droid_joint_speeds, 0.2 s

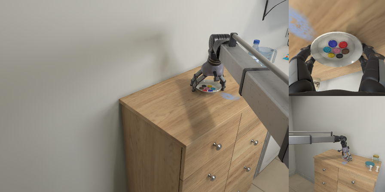R joints 66 221 212 1 -72 -90, 460 -900 886, 14 -28 -95, 91 42 1, 120, tips 18 -68 147, 18 68 147, -18 70 147, -18 -70 147. Torso joints 789. Camera 333 133 1424, 35 -79 -51, -92 -39 -2

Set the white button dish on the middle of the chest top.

[0.00, 0.000, 0.000, 0.00, 0.00, 0.00, 0.00, 0.000, -0.045, -0.011, 0.000, 0.046, -0.011, 0.000, 0.044, -0.016, 0.000, -0.048, -0.016, 0.000]
